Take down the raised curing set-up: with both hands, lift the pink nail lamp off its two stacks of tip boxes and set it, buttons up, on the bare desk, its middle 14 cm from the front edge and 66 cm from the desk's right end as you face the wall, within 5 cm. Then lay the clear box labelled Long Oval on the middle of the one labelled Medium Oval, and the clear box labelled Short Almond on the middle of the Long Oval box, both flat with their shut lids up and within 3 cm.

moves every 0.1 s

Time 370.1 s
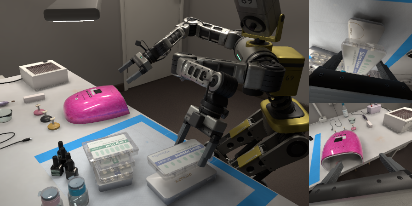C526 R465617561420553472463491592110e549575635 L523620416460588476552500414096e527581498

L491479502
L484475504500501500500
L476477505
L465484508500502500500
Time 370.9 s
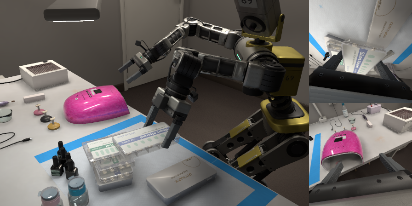C526 R465617561420553472463491592110e549575635 L497609422459589478547500412096e528578503

L450501512500503501500
L454503511500503501500
L460504509500503500500
L472508506
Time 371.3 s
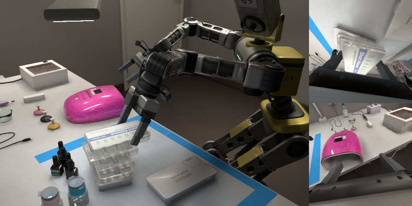C526 R465617561420553472463491592110e549575635 L477610427458589480543500410096e528579502

L483510503
L492511501500501501500
L497510500
L500507500
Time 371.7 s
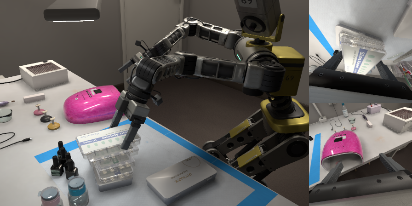C526 R465617561420553472463491592110e549575635 L473614428458589481542501409096e527582501

L500503500
hold
hold
L500500500500500500514
